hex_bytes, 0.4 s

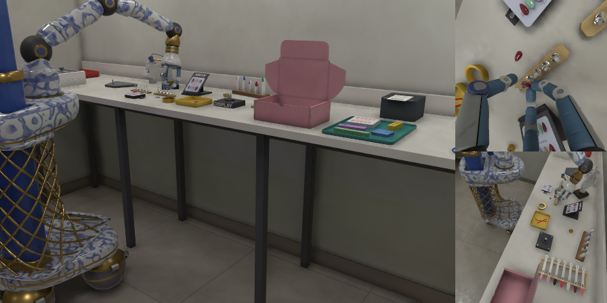R -269 311 1964, -11 96 -25, 38 27 89, 18, tips 0 -34 147, 7 4 147, -7 4 147. Base. Camera 1153, 0 30 95, 100 1 0

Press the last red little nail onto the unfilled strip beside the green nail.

7F87FB81E800800800E0E80080D80C800800800800800800800800800
